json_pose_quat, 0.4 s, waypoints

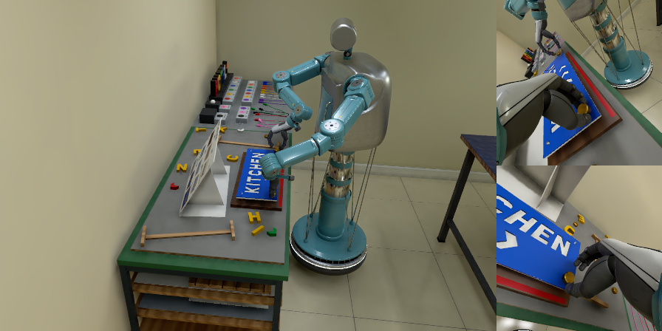R 374 83 921, 3 -2 -100, 91 -42 3, 40, tips 15 19 124, 24 74 125, 7 74 125. L 450 466 898, 0 -1 -100, 19 98 -1, 19, tips 15 -28 124, 24 -62 125, 7 -63 125. Base. Camera 686 1811 1820, -8 -86 -50, -100 8 2
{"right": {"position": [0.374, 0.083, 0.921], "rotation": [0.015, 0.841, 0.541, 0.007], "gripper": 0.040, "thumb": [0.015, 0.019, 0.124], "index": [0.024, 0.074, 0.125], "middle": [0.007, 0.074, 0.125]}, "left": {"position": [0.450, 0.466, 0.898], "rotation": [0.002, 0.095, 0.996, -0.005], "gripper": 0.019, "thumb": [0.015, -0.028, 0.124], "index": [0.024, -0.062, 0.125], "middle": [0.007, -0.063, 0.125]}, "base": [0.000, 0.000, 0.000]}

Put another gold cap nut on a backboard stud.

{"right": {"position": [0.375, 0.082, 0.918], "rotation": [0.010, 0.717, 0.697, 0.012], "gripper": 0.035, "thumb": [0.015, 0.022, 0.124], "index": [0.024, 0.072, 0.125], "middle": [0.007, 0.073, 0.125]}, "left": {"position": [0.449, 0.466, 0.899], "rotation": [0.003, -0.108, 0.994, -0.016], "gripper": 0.023, "thumb": [0.016, -0.026, 0.124], "index": [0.024, -0.065, 0.125], "middle": [0.007, -0.065, 0.124]}}
